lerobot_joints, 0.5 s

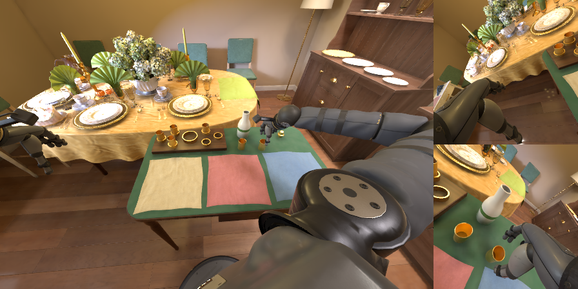R joints 78 107 -93 119 -130 56 -113, 381 -555 883, 0 -1 -100, 77 -64 0, 60, tips 15 10 125, 24 84 126, 6 85 125, -10 40 66, -22 39 60. L joints -55 147 51 90 96 -43 41, 640 160 1023, 0 0 -100, -97 26 0, 96, tips 15 12 123, 21 -106 124, 4 -106 125, -13 -107 122, -28 -104 102. Torso joints 642. Base. Head -38 45. Camera 114 -50 1356, 56 -43 -71, -61 -79 0
{"right_j1.pos": 78.1, "right_j2.pos": 106.8, "right_j3.pos": -93.4, "right_j4.pos": 119.3, "right_j5.pos": -129.6, "right_j6.pos": 56.5, "right_j7.pos": -112.7, "right_grip.pos": 62, "right_thumb_x.pos": 14.7, "right_thumb_y.pos": 9.5, "right_thumb_z.pos": 124.8, "right_index_x.pos": 23.8, "right_index_y.pos": 84.1, "right_index_z.pos": 125.7, "right_middle_x.pos": 6.4, "right_middle_y.pos": 84.6, "right_middle_z.pos": 125.3, "right_ring_x.pos": -10.0, "right_ring_y.pos": 40.3, "right_ring_z.pos": 65.9, "right_little_x.pos": -21.6, "right_little_y.pos": 38.6, "right_little_z.pos": 59.5, "left_j1.pos": -55.4, "left_j2.pos": 146.6, "left_j3.pos": 51.2, "left_j4.pos": 90.2, "left_j5.pos": 95.6, "left_j6.pos": -43.0, "left_j7.pos": 40.9, "left_grip.pos": 100, "left_thumb_x.pos": 15.0, "left_thumb_y.pos": 12.0, "left_thumb_z.pos": 123.1, "left_index_x.pos": 21.1, "left_index_y.pos": -105.7, "left_index_z.pos": 124.2, "left_middle_x.pos": 4.0, "left_middle_y.pos": -106.2, "left_middle_z.pos": 125.3, "left_ring_x.pos": -12.6, "left_ring_y.pos": -106.9, "left_ring_z.pos": 121.5, "left_little_x.pos": -28.1, "left_little_y.pos": -104.4, "left_little_z.pos": 102.2, "t1.pos": 642.1, "forward.pos": 0.0, "left.pos": 0.0, "turn_left.pos": 0.0, "pan.pos": -37.9, "tilt.pos": 45.0}

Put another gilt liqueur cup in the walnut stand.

{"right_j1.pos": 75.8, "right_j2.pos": 105.3, "right_j3.pos": -97.5, "right_j4.pos": 117.6, "right_j5.pos": -134.5, "right_j6.pos": 51.5, "right_j7.pos": -107.9, "right_grip.pos": 63, "right_thumb_x.pos": 14.5, "right_thumb_y.pos": 9.4, "right_thumb_z.pos": 124.8, "right_index_x.pos": 23.8, "right_index_y.pos": 84.3, "right_index_z.pos": 125.7, "right_middle_x.pos": 6.4, "right_middle_y.pos": 85.0, "right_middle_z.pos": 125.3, "right_ring_x.pos": -10.0, "right_ring_y.pos": 40.3, "right_ring_z.pos": 66.0, "right_little_x.pos": -21.4, "right_little_y.pos": 38.6, "right_little_z.pos": 59.5, "left_j1.pos": -55.4, "left_j2.pos": 146.6, "left_j3.pos": 51.2, "left_j4.pos": 90.2, "left_j5.pos": 95.6, "left_j6.pos": -43.0, "left_j7.pos": 40.9, "left_grip.pos": 100, "left_thumb_x.pos": 15.0, "left_thumb_y.pos": 11.9, "left_thumb_z.pos": 123.1, "left_index_x.pos": 21.1, "left_index_y.pos": -105.6, "left_index_z.pos": 124.2, "left_middle_x.pos": 3.9, "left_middle_y.pos": -106.2, "left_middle_z.pos": 125.3, "left_ring_x.pos": -12.6, "left_ring_y.pos": -106.9, "left_ring_z.pos": 121.5, "left_little_x.pos": -28.2, "left_little_y.pos": -104.4, "left_little_z.pos": 102.2, "t1.pos": 642.1, "forward.pos": 0.1, "left.pos": 0.0, "turn_left.pos": 0.0, "pan.pos": -38.0, "tilt.pos": 45.0}
